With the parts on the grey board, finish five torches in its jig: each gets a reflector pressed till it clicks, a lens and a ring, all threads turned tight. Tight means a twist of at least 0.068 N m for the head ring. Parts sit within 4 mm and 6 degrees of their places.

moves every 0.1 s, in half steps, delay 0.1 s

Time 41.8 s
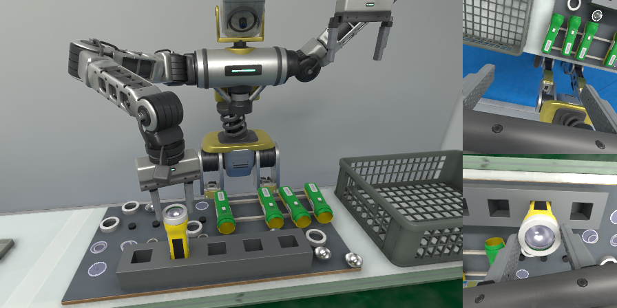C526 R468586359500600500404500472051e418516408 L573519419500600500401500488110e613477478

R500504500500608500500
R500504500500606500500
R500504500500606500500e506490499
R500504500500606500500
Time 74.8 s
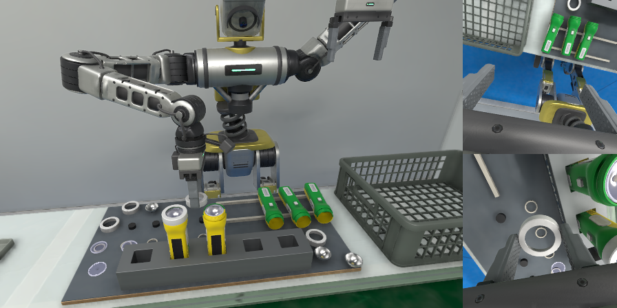C526 R476592381502600490510490401051e410522412 L573519419500600500401500488110e613477478

R516450475493404511500e514478495
R519458470491402510500e516482493
R521470464491404512500e523488489
R526482459491404512500e530494484
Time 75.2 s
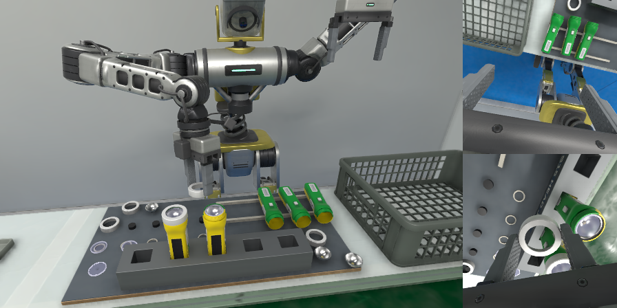C526 R480582375502599486574489434051e412517411 L573519419500600500401500488110e613477478

R529496453493404513500e535500482
R532504450492408515500
R528508457493424513500
R519506470494444509500
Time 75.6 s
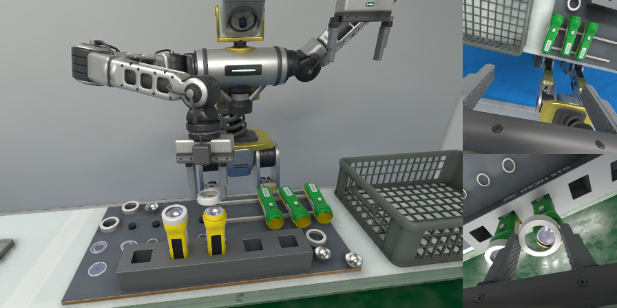C526 R486581365503598483600497497051e420517407 L573519419500600500401500488110e613477478

R510504484495468505500
R503500495
hold
hold
